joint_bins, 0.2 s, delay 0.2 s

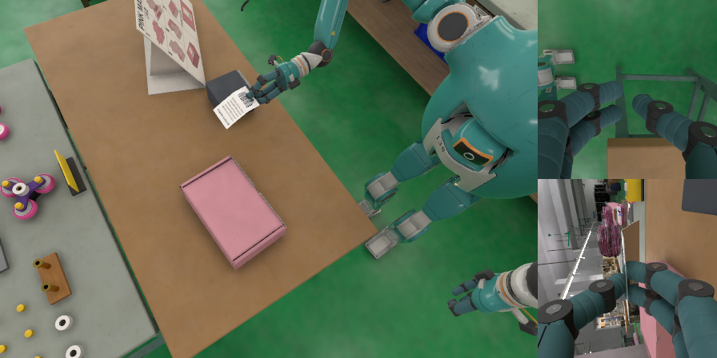R joints 61 108 -85 127 -48 -50 -36, 516 -427 949, 99 3 -15, -15 0 -99, 0, tips 0 -7 144, 12 4 146, -12 4 146. L joints 92 87 -61 126 -83 87 63, 411 259 957, 7 0 -100, 100 0 7, 8, tips 0 13 145, 12 -12 146, -12 -12 146. Torso joints 432. Base. Camera 815 69 1678, -26 -32 -91, -85 53 5

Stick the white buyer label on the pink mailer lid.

153 108 115 137 152 110 100 0 128 128 128 128 128 128 128 128 128 129 129 129 128 129 129 128 16 128 128 128 128 128 128 128 128 128 127 128 128 128
